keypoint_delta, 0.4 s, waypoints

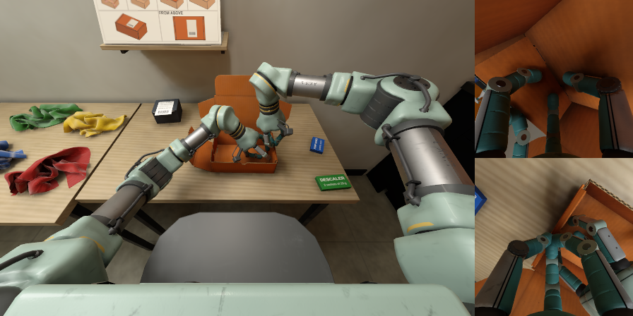R 136 426 431, 24 97 0, -97 24 3, 0, tips 0 -9 149, 5 0 145, -6 0 145. L 112 489 430, 69 73 -3, -73 69 2, 35, tips 0 23 145, 24 -14 147, -22 -14 146. Base. Head 0 50. Camera 518, 0 77 64, 100 0 0

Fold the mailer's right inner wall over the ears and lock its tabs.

R502502502505499500495501500t500517490i484493491m515494491 L500502502494506500506494500t500510503i499499499m496498501 B501499500
